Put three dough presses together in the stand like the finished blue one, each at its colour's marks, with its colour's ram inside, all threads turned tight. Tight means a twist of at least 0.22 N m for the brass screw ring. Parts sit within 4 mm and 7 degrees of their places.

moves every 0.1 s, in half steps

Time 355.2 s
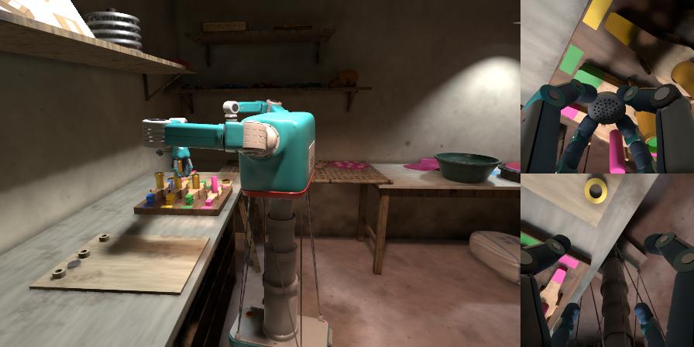C515 R461569658500600501594500465086t500450623i551500623m500550623r450500623e519518700 L413582573500600500405500531029t500521622i521500622m500479622r479500622e414529497

L542474596
L541474592
L533476577
L524482555
L514490529
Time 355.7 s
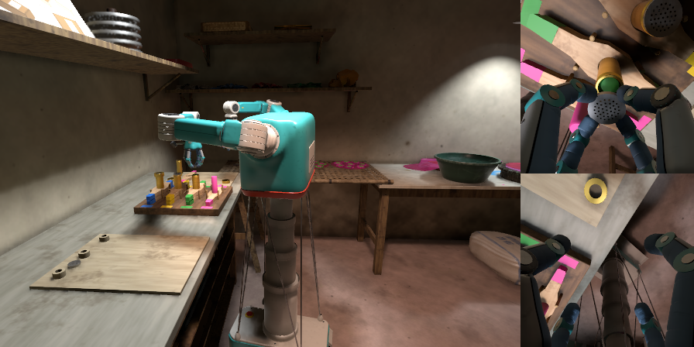C515 R462569658500600501594500466086t500450623i551500623m500550623r450500623e519518700 L422577593500600500405500531029t500521622i521500622m500479622r479500622e420526520

hold
hold
hold
L499514498
L499528498502500499500
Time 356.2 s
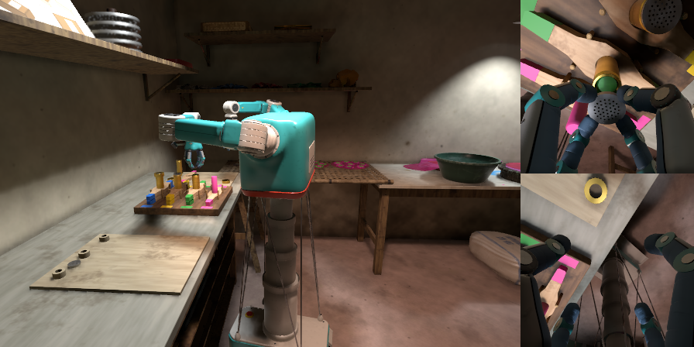C515 R462569658500600501594500466086t500450623i551500623m500550623r450500623e519518700 L422579593500600500405500531029t500521622i521500622m500479622r479500622e420527521

L501530497
L501526497
L502524499
L502520499
L500516500
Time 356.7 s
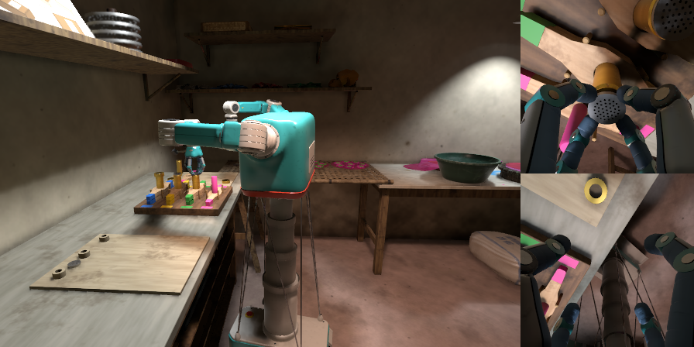C515 R461569658500600501594500465086t500450623i551500623m500550623r450500623e519518700 L421587593500600501405500531029t500521622i521500622m500479622r479500622e420531520

L502514499
L502508499
hold
hold
L500498500
hold
L502498499
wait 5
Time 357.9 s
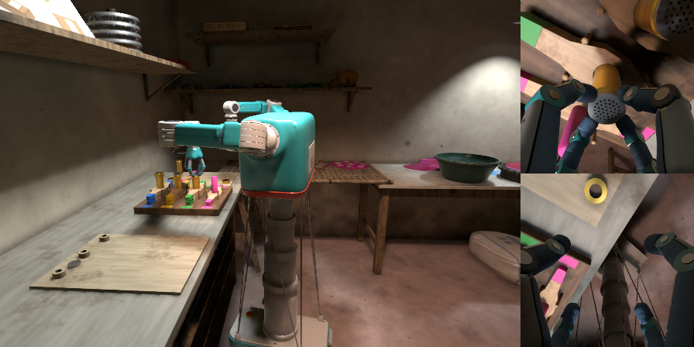C515 R461569658500600501594500465086t500450623i551500623m500550623r450500623e519518700 L421588593500600501405500531029t500521622i521500622m500479622r479500622e420532520

R500498500500498500500t500501500m500499500r501500500 Li487500495
R494510508500492500500t500510500i491500500m500491500r509500500 Lt500495498i494500498m500507497r507500498
R486522515500484500500t500503500i496500500m500496500r504500500 Lt500501500i501500500m500500501r499500500
R478536522498474501500t500511499i484500498m500484498r516500498 Lt500502500i501500500m500498500r498500500
R472546529498466501500t500504500i495500500m500495500r505500500 Lt500503500i502500500m500497500r497500500
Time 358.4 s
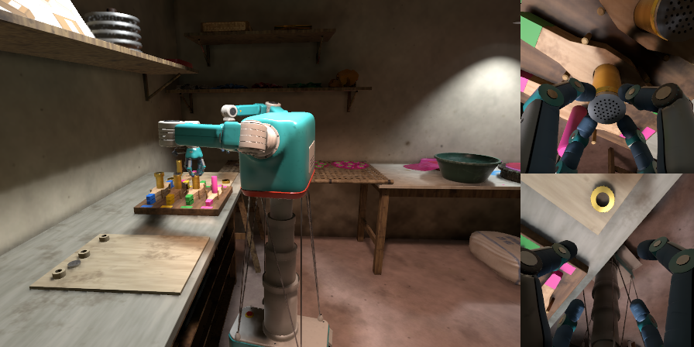C515 R457575662500600500598500481067t500459623i540500623m500539623r460500623e518520701 L421588593500600501405500531033t500523623i523500622m500477623r477500622e420532520

R471552533500464500500t500501500i499500500m500499500r501500500 Lt500503500i503500500m500496500r497500500
R471556533501466502500t500500501i501500501m500502501r499500501 Lt500505500i505500500m500495500r495500500
R473566531501466502500m500501500
R474580528500468500500 Lt500503500i504500500m500497500r496500500
R478590522500476500500t500501500i499500500 Lt500502501i502500501r498500501
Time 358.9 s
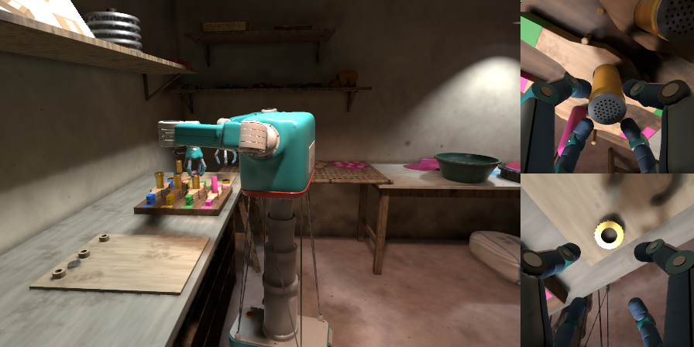C515 R450595670501600499599500512066t500460624i540500623m500540623r460500623e515530701 L421588593500600501405500531044t500528623i528500622m500472623r472500622e420532520

R486592513501484502500 L502494499
R495576504 L502476493498500501500
R500554500 L500458481r499500500
R502526499 L499460448
R502506499500500500500 L496472417i501500500
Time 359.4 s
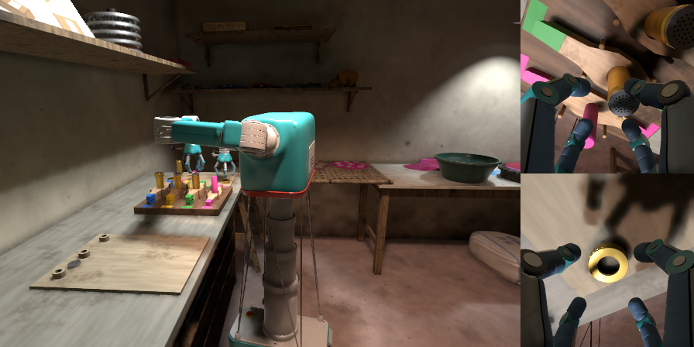C515 R448611672500600500599500517066t500460623i540500623m500540623r461500623e512539701 L421581586499600500405499531045t500529624i529500623m500471623r470500623e418528515

L495478402499500498500
R501496497 L497480399
L497480401
L497480401
L497480401
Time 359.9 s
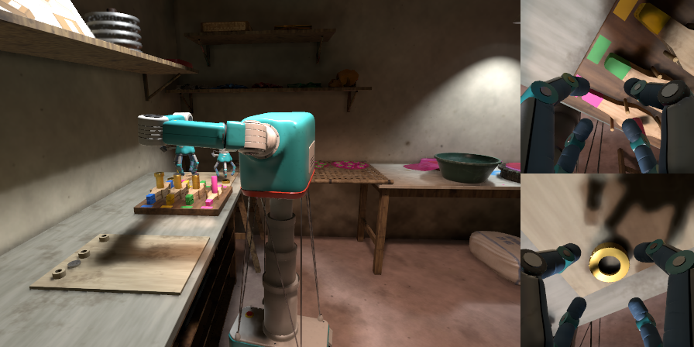C515 R448611671500600500599500517066t500460623i540500623m500540623r461500623e512539701 L420576558500600500405500531045t500529624i530500623m500471623r470500623e414526488

L495478402
L495480402
L495480402
L495480402
L495478402
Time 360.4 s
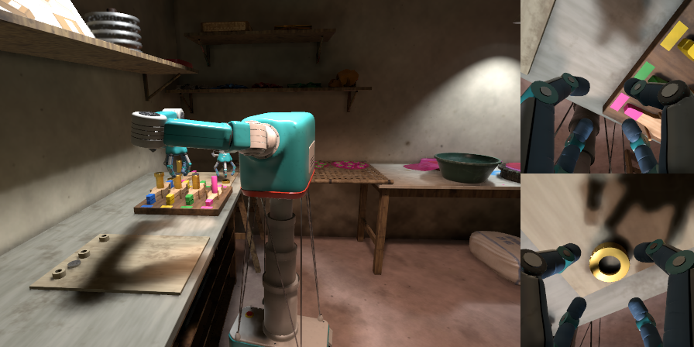C515 R448611671500600500599500517066t500460623i540500623m500540623r461500623e512539701 L418571531500600500405500531045t500529624i530500623m500471623r470500623e421522461

L497478401
L497478401
L495480402
L495482406
L497484425
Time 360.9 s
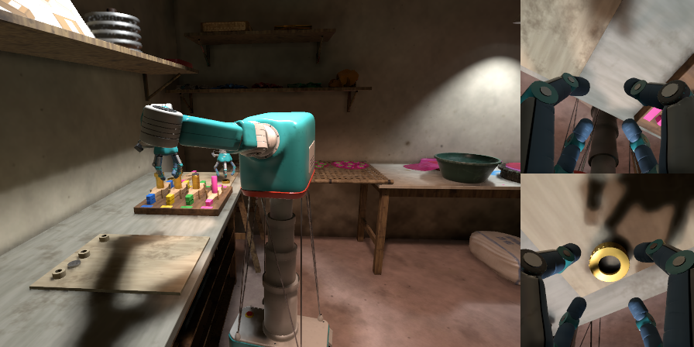C515 R448611671500600500599500517066t500460623i540500623m500540623r461500623e512539701 L417567504500600500405500531045t500529624i530500623m500471623r470500623e438518437

L498486446
L500492470
hold
hold
hold
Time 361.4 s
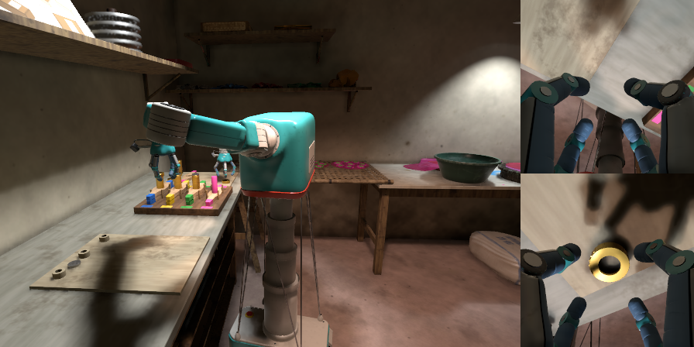C515 R448611671500600500599500517066t500460623i540500623m500540623r461500623e512539701 L417566499500600500405500531045t500529624i530500623m500471623r470500623e444516432

R506518500t500502499i497500499m500497499r503500499
R508538499t500508498i489500498m500490498r511500498e497512499
R506546500t500503500i496500500m500497500r504500500
R502540499t500507499i490500498m500490498r510500498
R502524499t500498501i503500501m500503501r496500501
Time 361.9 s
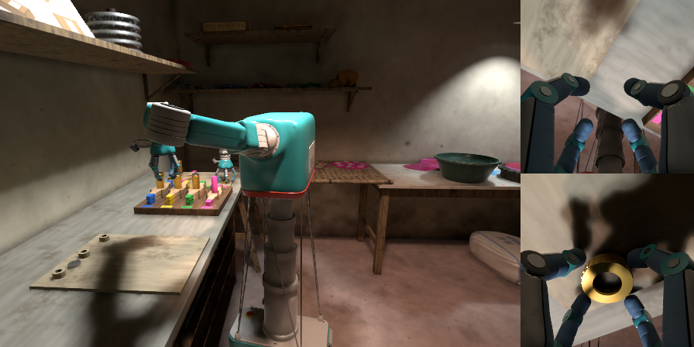C515 R449621671500600500599500517051t500467622i531500622m500532622r469500622e511542700 L417566499500600500405500531045t500529624i530500623m500471623r470500623e444517432

hold
hold
hold
Rt500504500i496500500m500496500r505500500
Rt500505500
Rt500505500i495500500m500495500
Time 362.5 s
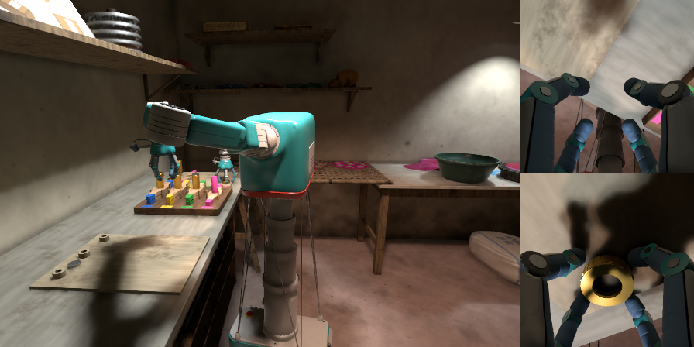C515 R449621671500600500599500517053t500467623i533500623m500534623r467500623e511543700 L417566499500600500405500531045t500529624i530500623m500471623r470500623e444517432

Rt500505500i495500500m500496500r505500500
R502498499t500505500i495500500m500496500r505500500
Rm500496500
Rt500506498i491500497m500491498r509500497
Rt500512495i482500493m500483494r517500493
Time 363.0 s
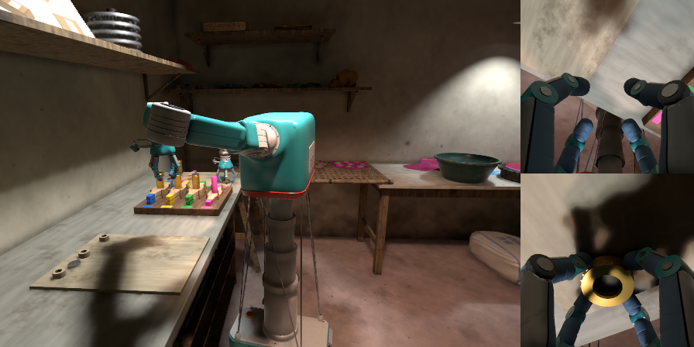C515 R449621671500600500599500517043t500472623i528500623m500528623r472500623e511543700 L417566499500600500405500531045t500529624i530500623m500471623r470500623e444517432

Rt500515494i478500491m500480492r521500491
Rt500515494i478500490m500480491r522500490
R500492500t500515494i477500490m500479491r522500490
R499470498
R499444490500496500500
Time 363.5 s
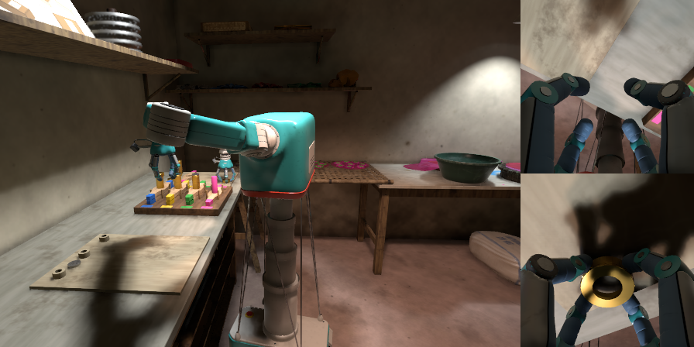C515 R449619671500600500599500517040t500473623i527500622m500527622r474500622e511542701 L417566499500600500405500531045t500529624i530500623m500471623r470500623e444517432

R491426467500488500500
R482422443500478500500
R474434420500470500500
R468446407500464500500
R466454404502462499500
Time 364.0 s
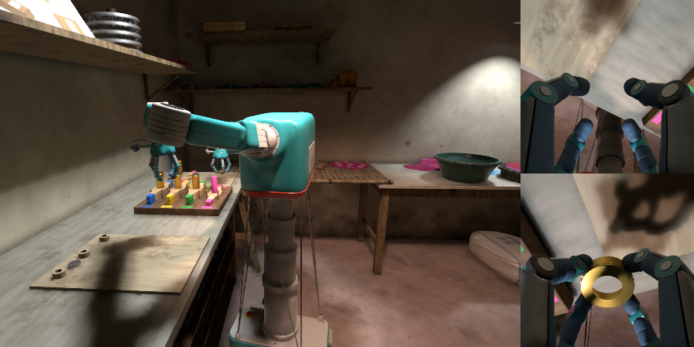C515 R443601654500600500592500539040t500473623i527500622m500527622r474500622e501538697 L417566499500600500405500531045t500529624i530500623m500471623r470500623e444517432

R466456404500462500500
R466456404500464500500
R469454405500464500500e420486447
R468454403500462500500
R468456403500462500500
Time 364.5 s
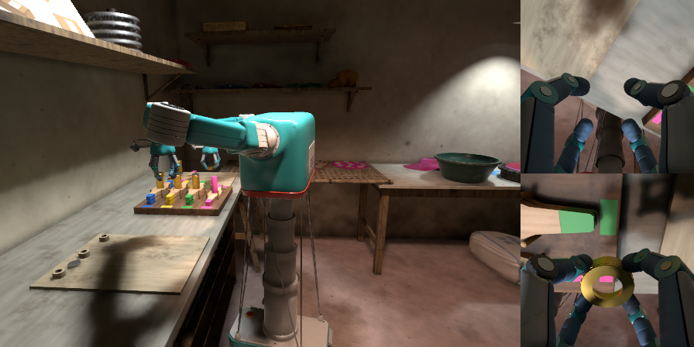C515 R434589628500600500572499569040t500473623i527500622m500527622r474500622e479536684 L417566499500600500405500531045t500529624i530500623m500471623r470500623e444516432

R466456404501464502500
R467454406499464503500
R468454403498462501500
R470456407500464500500
R473464423500470500500
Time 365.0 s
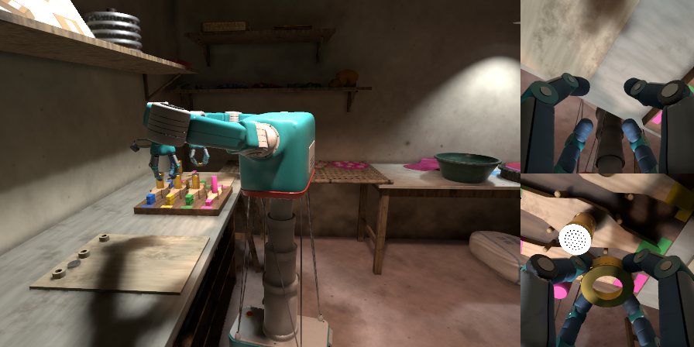C515 R424578601500600500544500590040t500473623i527500622m500527622r474500622e462530663 L417566499500600500405500531045t500529624i530500623m500471623r470500623e444516432

R480472443500478500500
R492484471
R499492492
hold
hold
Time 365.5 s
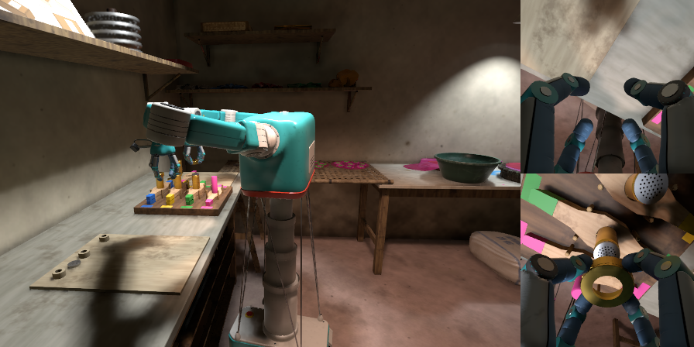C515 R422575594500600500535500594040t500473623i527500622m500527622r474500622e458528655 L417566499500600500405500531045t500529624i530500623m500471623r470500623e444516432

R502512499501498502500i478499491m500480492r521499491
R502526499
R502532499500500500500
R502532499
R502526499
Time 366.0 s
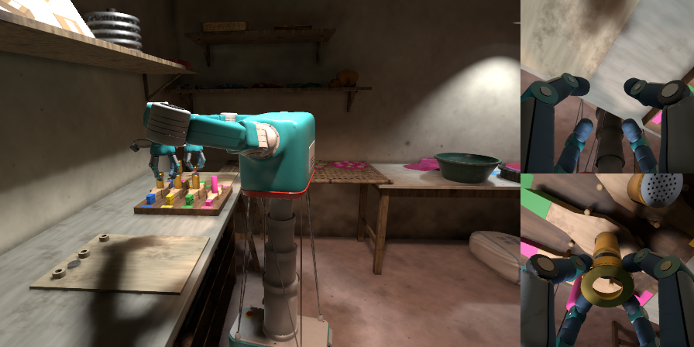C515 R422583593500600500534500594040t500473623i527500622m500527622r473500622e458532655 L416566499500600500405500531045t500529624i530500623m500471623r470500623e444516432

R502518499
R503516501
R503516501
R502516499
R501514497
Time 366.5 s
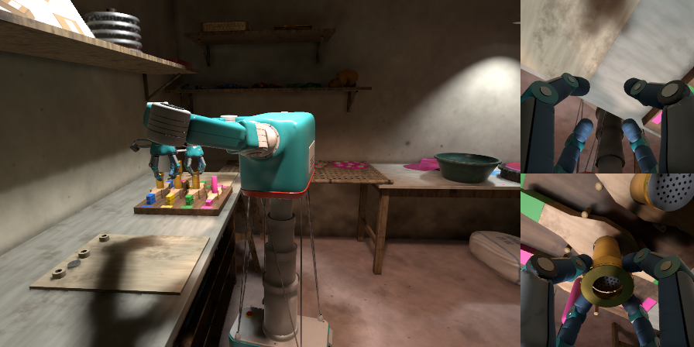C515 R422588593500600500534500594040t500473623i527500622m500527622r473500622e458535656 L417566499500600500405500531045t500529624i530500623m500471623r470500623e444516432

R502512499
R502512499
Rt500514494i479499490r521499491
hold
hold
R503508501500516500500i478499490m500479491r521499491
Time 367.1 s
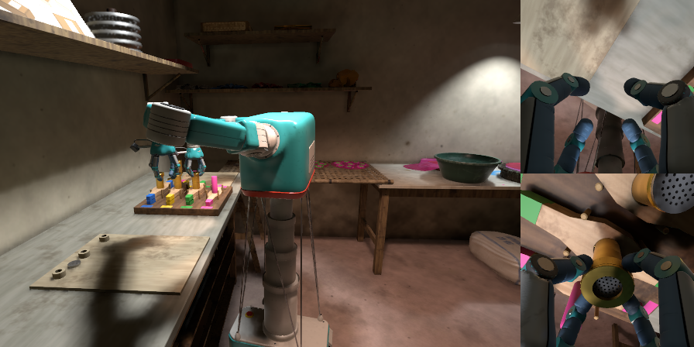C515 R422590593500600500534500594039t500474622i527500622m500527622r473500622e458537656 L417566499500600500405500531045t500529624i530500623m500471623r470500623e444516432

R503512501500536500500t500515494i478499490r522499491
R503512501500564500500i477499490r522499491
R503512501499592498500t500515493i477499489r522499490
R503512501499604498500
R503512501499606498500
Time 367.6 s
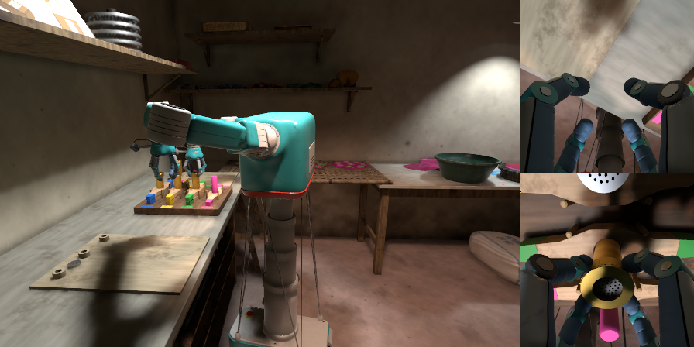C515 R422590593499600500585501553039t500474622i527500622m500527622r474500622e458537656 L417566499500600500405500531045t500529624i530500623m500471623r470500623e444516432

R503512501500606500500t500516493i476499489m500478490r523499490
R503512501500606500500t500517493i475499488m500476489r525499489
R503512501499606498500t500518492i474499487r526499488
R503512501499606498500i474499487r526499488
R503512501499606498500i474499488r526499488
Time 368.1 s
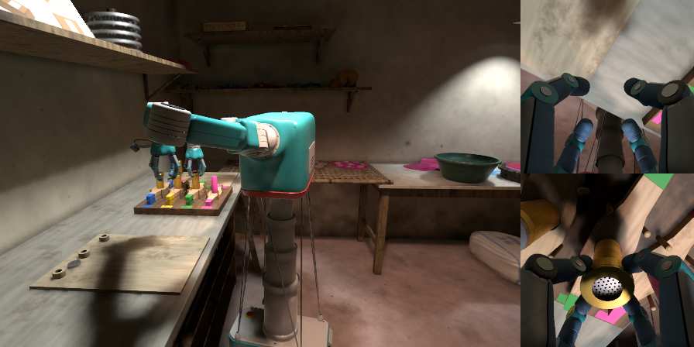C515 R422590593499600500591501458039t500474622i526500622m500526622r474500622e458539656 L417566499500600500405500531045t500529624i530500623m500471623r470500623e444516432

R503512501499606498500i474499488r526499488
R503512501499608498500i474499488r526499488
R503512501499606498500i474499488r526499488
R503512501499606498500i474499488r526499488
R503512501499600498500t500514495i480499492m500481492r520499492
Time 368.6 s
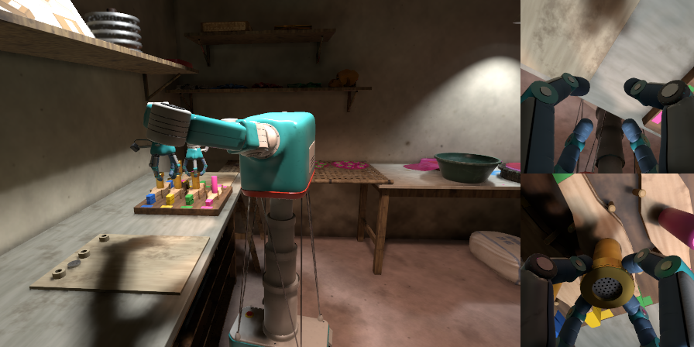C515 R422590594499600500513500401039t500474622i526500622m500526622r474500622e459540656 L417566499500600500405500531045t500529624i530500623m500471623r470500623e444516432

R503512501500570500500t500505499i493500498m500493498r507500498
R503512501502536499500t500499500i501500500m500501500r499500500
R503512501501514497500t500498500i502500500m500502500r498500500
Rt500497500i503500500m500502500r497500500
R502500499498502501500t500496500i504500500m500503500r497500500
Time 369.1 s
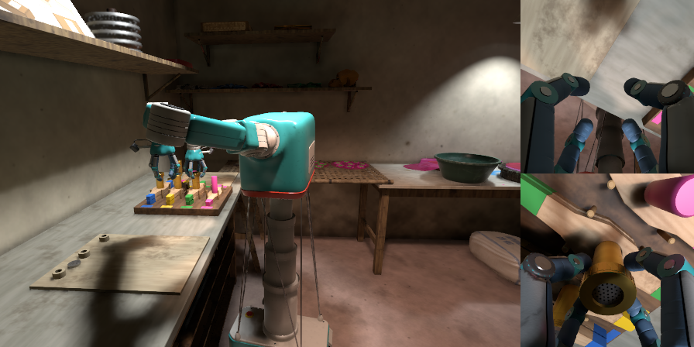C515 R422592594500600500479500402044t500471622i529500622m500530622r471500622e459542656 L416566499500600500405500531045t500529624i530500623m500471623r470500623e444517432

Rt500495501i505500501m500505501r495500501
Rt500496501
R500498500500496500500t500497501i503500501r496500501
R503498501502476499500t500498500m500502500
R503496501502452499500
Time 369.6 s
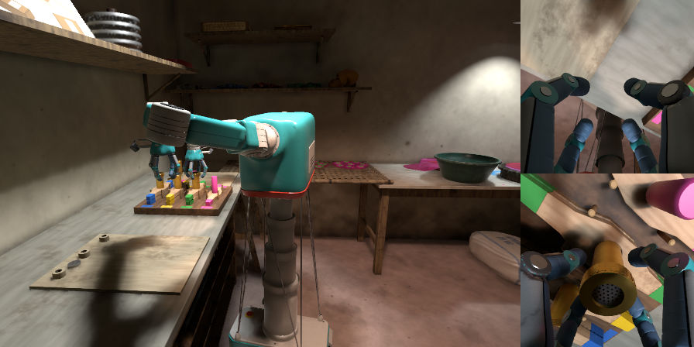C515 R422592594500600500486500401055t500466623i534500623m500534623r466500623e459541656 L416566499500600500405500531045t500529624i530500623m500471623r470500623e444516432

R502496499500426500500i501500500m500501500
R502496499500406500500
R502496499500396500500
R502496499501394502500
R502496499501394502500
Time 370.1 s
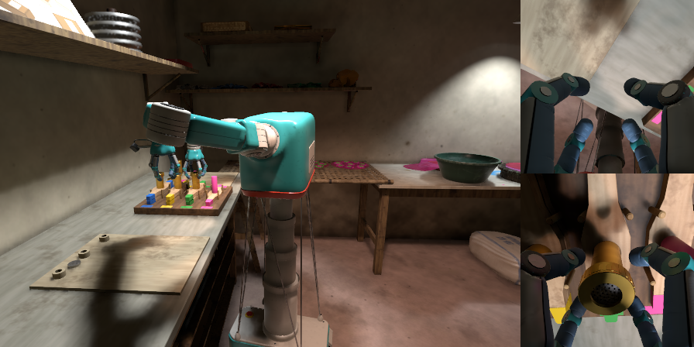C515 R422592594500600500567500425056t500465623i535500623m500535623r465500623e459540656 L417566499500600500405500531045t500529624i530500623m500471623r470500623e444516432

R502496499502394499500
R502496499502394499500
R502496499500394500500
R502496499500394500500
R502496499500394500500
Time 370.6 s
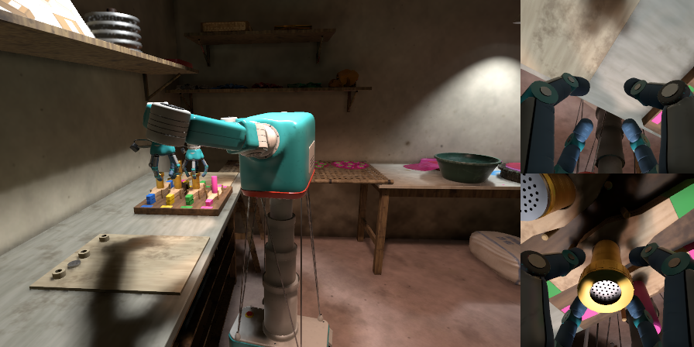C515 R422591594500600500599500517056t500465623i535500623m500535623r465500623e458538656 L417566499500600500405500531045t500529624i530500623m500471623r470500623e444516432

R502496499500394500500
R500496500501394502500
R500496500501394502500
R502496499500394500500
R502496499502394499500
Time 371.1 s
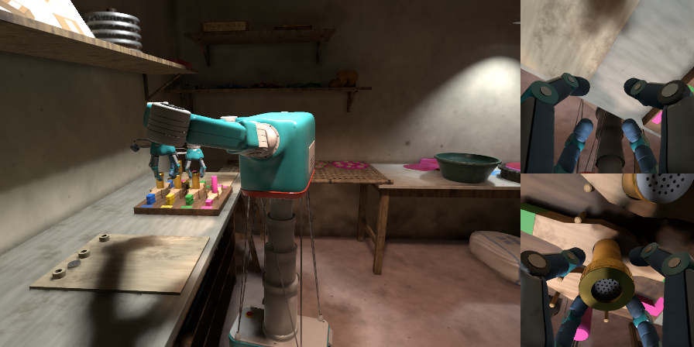C515 R422591594500600500538500592056t500465623i535500623m500535623r465500623e458537656 L417566499500600500405500531045t500529624i530500623m500471623r470500623e444516432

R503496501502394499500
R502496499500392500500
R502496499500394500500
R502496499500394500500
R502496499500394500500
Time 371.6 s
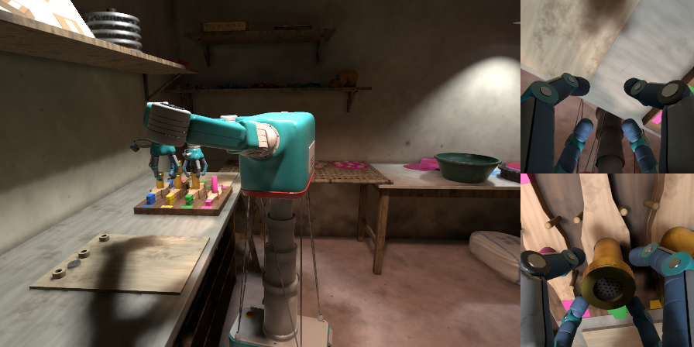C515 R422590594500600500442500582056t500465623i535500623m500535623r465500623e458536656 L417566499500600500405500531045t500529624i530500623m500471623r470500623e444516432

R503496501500394500500
R503496501501394502500
R502496499501394502500
R502496499502394499500t500504500i496500500m500496500r505500500
R502496499502394499500t500510500i495500500m500490500r506500500
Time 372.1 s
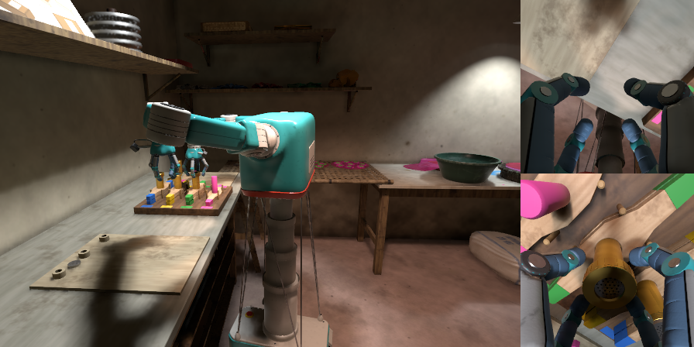C515 R422590594500600500400500495055t500466623i534500623m500534623r466500623e458535656 L417566499500600500405500531045t500529624i530500623m500471623r470500623e444516432

R502496499500394500500t500505500i495500500m500496500
R502496499500394500500t500505500i495500500m500495500r506500500
R502496499500400500500t500503500i495500500m500501500
R502496499503438501500t500501500i499500500m500498500r502500500
R502498499501480502500t500507497i489500496m500487496r513500495
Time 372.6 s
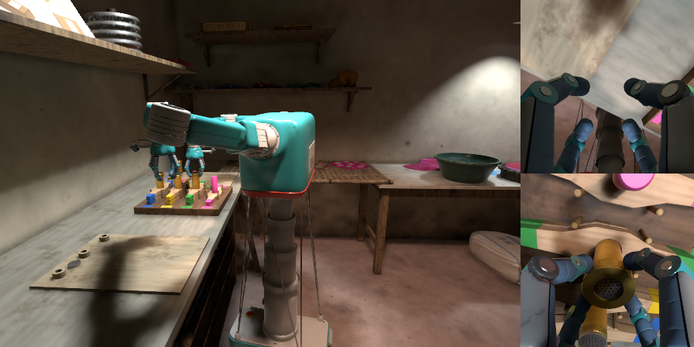C515 R422590594500600500439500420043t500474623i528500623m500530623r472500624e458534656 L417566499500600500405500531045t500529624i530500623m500471623r470500623e444516432

R502506499500512500500t500514494i479500491m500476491r522500490
R502512499500534500500t500515493i478500490m500476490r523500489
R502510499500566500500t500513495i481500492m500479491r520500491
R502508499499594498500t500512495i482500493m500480492r519500492
R502508499499606498500
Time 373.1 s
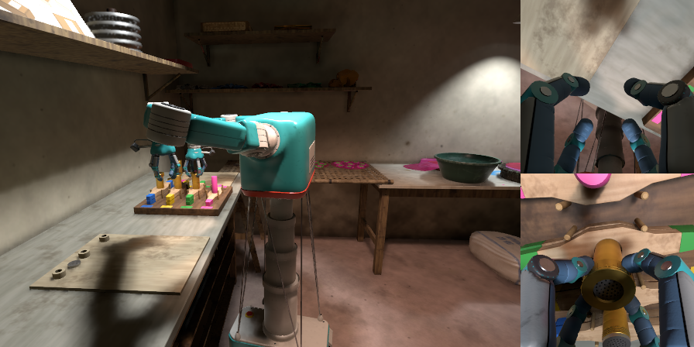C515 R422590594499600500411499455039t500475622i526500622m500528622r474500622e458535656 L417566499500600500405500531045t500529624i530500623m500471623r470500623e444516432

R500508500500608500500
R501508502498608501500
R501508502497608499500
R501508502499610498500
R501508502500608500500
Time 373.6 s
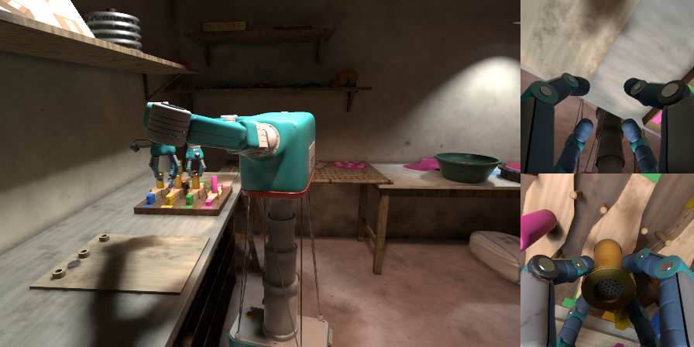C515 R422590593500600500414500551039t500475622i527500622m500528622r474500622e458535656 L417566499500600500405500531045t500529624i530500623m500471623r470500623e444516432

R501508502500608500500e500514500
R501508504499608498500e501518502 Le502494499
R501508504499610498500
R501510504500610500500
R503510503500608500500
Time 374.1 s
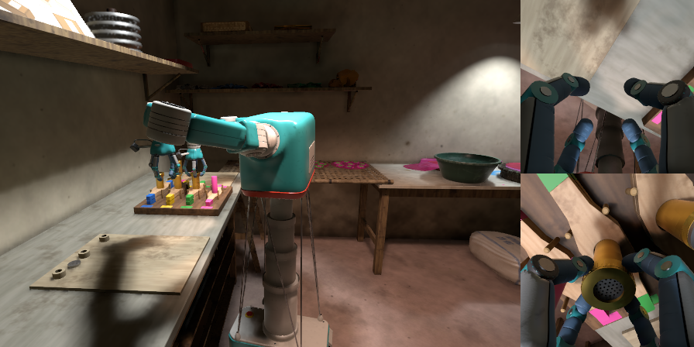C515 R422590593499600500498500600039t500475622i527500622m500527622r474500622e458537656 L417566499500600500405500531045t500529624i530500623m500471623r470500623e444516432

R503508503500608500500
R503508503499610498500
R503510503499608498500
R503510503500608500500
R505508502500608500500
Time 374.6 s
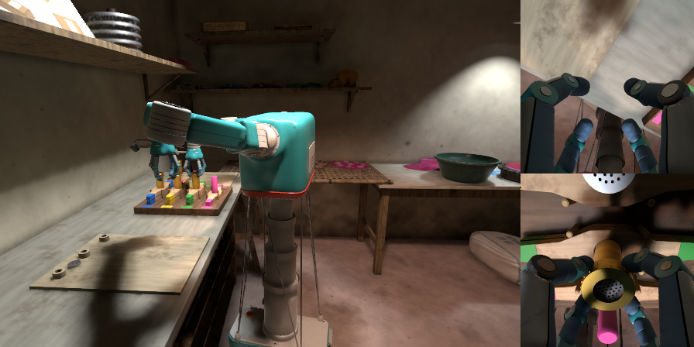C515 R422591593499600500583501555039t500475622i527500622m500527622r474500622e458538656 L417566499500600500405500531045t500529624i530500623m500471623r470500623e444516432

R505508502499608498500
R503510503499608498500
R505510502499610498500
R505508502500610500500t500513495i481499493m500480492r520499492
R504508501500608500500
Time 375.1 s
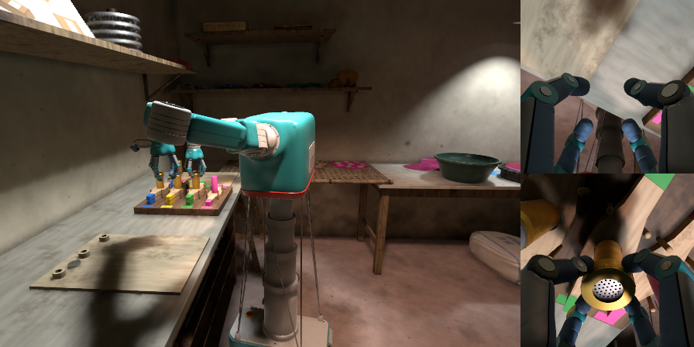C515 R422591594499600500591501458039t500475622i526500622m500527622r474500622e459540656 L417566499500600500405500531045t500529624i530500623m500471623r470500623e444516432

R504510501499608498500e501522497
R504508501499608498500
R504508501499608498500
R504510501499608498500
R504508499499602498500t500510496i486499495m500485494r515499494
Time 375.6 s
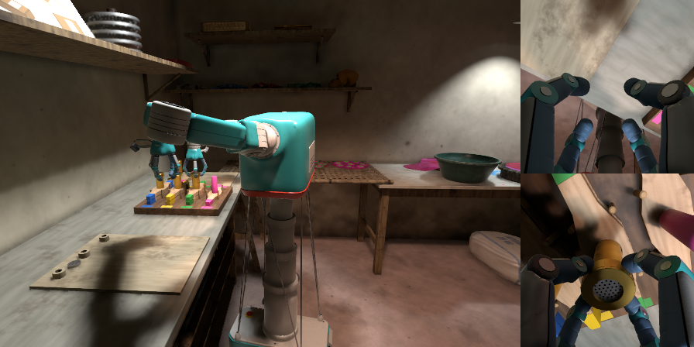C515 R422591594499600500514500401039t500475622i526500622m500527622r474500622e459542656 L417566499500600500405500531045t500529624i530500623m500471623r470500623e444516432

R504508499500572500500t500503499i495500499m500495499r505500499
R504508499500538500500t500499500i501500500m500501500r499500500
R502508499t500498500i502500500m500502500r498500500
Rt500497500i503500500m500503500r497500500
R502502499500502500500t500496500i504500500m500504500r497500500
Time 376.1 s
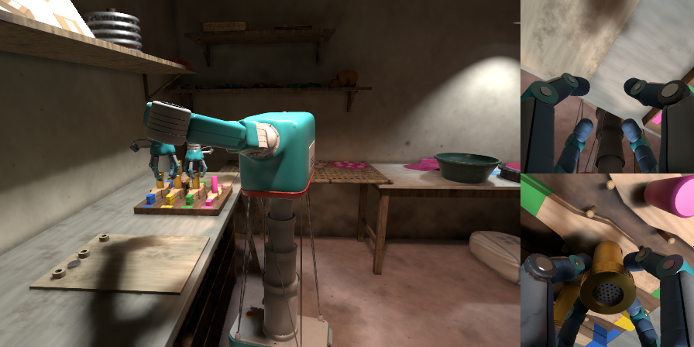C515 R422592594500600500479500402044t500472622i529500622m500530622r471500623e459544656 L416566499500600500405500531045t500529624i530500623m500471623r470500623e444516432

Rt500494500i506500500m500505500r494500500
Rt500495501i505500501
R502496499500496500500t500496501
R502496499500476500500m500501501
R503496501500452500500i501500500
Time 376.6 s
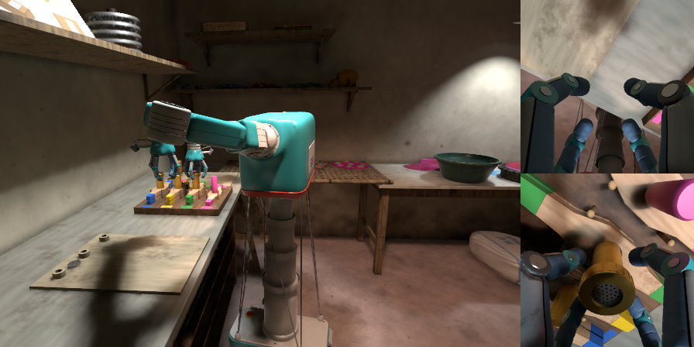C515 R422592594500600500486500401056t500466623i534500623m500535623r465500623e459544656 L417566499500600500405500531045t500529624i530500623m500471623r470500623e444516432

R503498501500426500500
R500496500502406499500
R500496500502396499500
R502496499500394500500
R502496499501394502500
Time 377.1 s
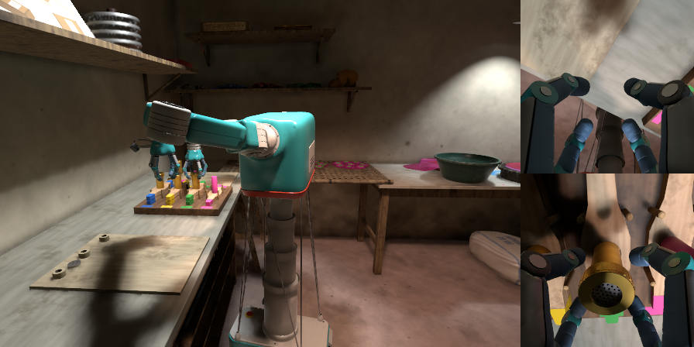C515 R422592594500600500567500425056t500465623i535500623m500535623r465500623e459541656 L417566499500600500405500531045t500529624i530500623m500471623r470500623e444516432

R502496499501394502500
R502496499500394500500
R502496499502394499500
R502496499502394499500
R502496499500394500500
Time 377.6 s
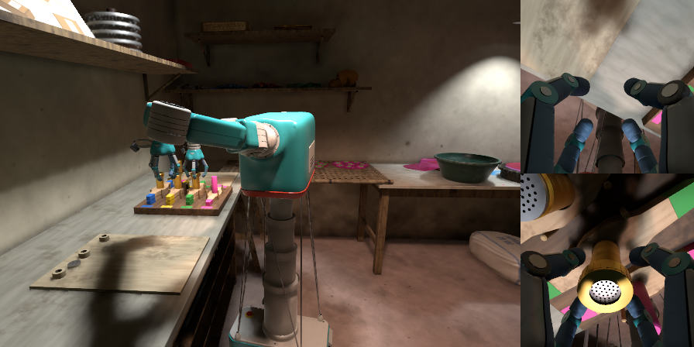C515 R422591594500600501599500517056t500465623i535500623m500535623r465500623e458539656 L417566499500600500405500531045t500529624i530500623m500471623r470500623e444516432

R502496499500394500500
R502496499500394500500
R502496499500394500500
R502496499500394500500
R502496499500394500500
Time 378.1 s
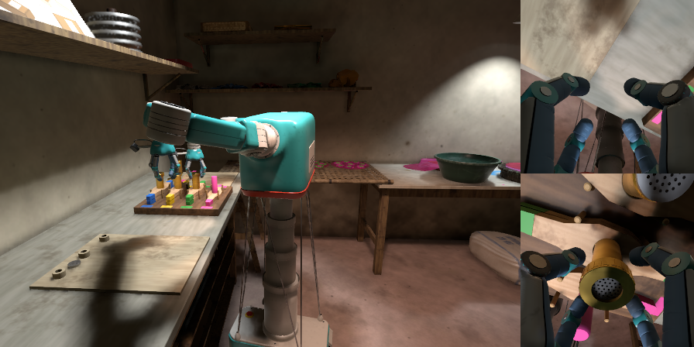C515 R422591594500600500539500592056t500465623i535500623m500535623r465500623e458538656 L417566499500600500405500531045t500529624i530500623m500471623r470500623e444516432

R501496502501394502500
R501496502501394502500
R502496499502394499500
R502496499502394499500
R502496499500394500500
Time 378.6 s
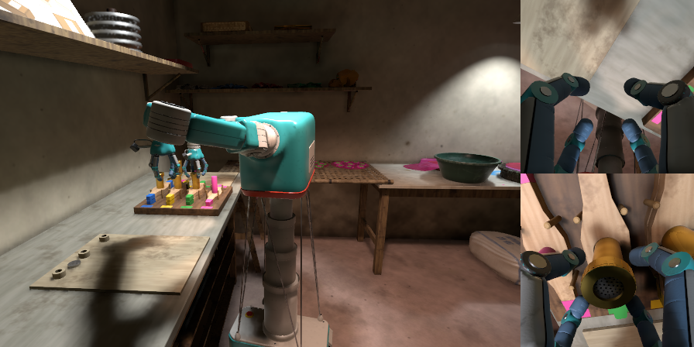C515 R422591594500600500443499582056t500465623i535500623m500535623r465500623e458536656 L417566499500600500405500531045t500529624i530500623m500471623r470500623e444516432

R502496499500394500500
R502496499500392500500
R502496499500394500500
R502496499502394499500t500505500i496500500m500495500r503500500
R502496499502394499500i490500500m500494500r510500500
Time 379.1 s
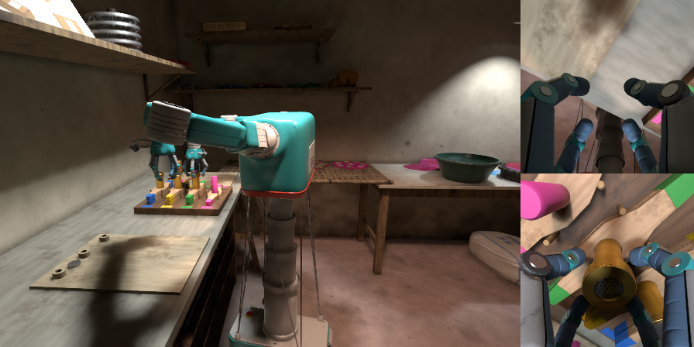C515 R422590594500600500400500495054t500466623i534500623m500534624r466500623e458535656 L417566499500600500405500531045t500529624i530500623m500471623r470500623e444516432

R502496499500394500500t500505500i495500500m500494500r506500501
R500496500500394500500t500505500i495500500m500494500r504500500
R500496500501400502500t500502499i497500499m500496499r502500499
R502496499501438502500t500508497i487500496m500487495r512500496
R503498501t500513495i480500492m500479491r520500492
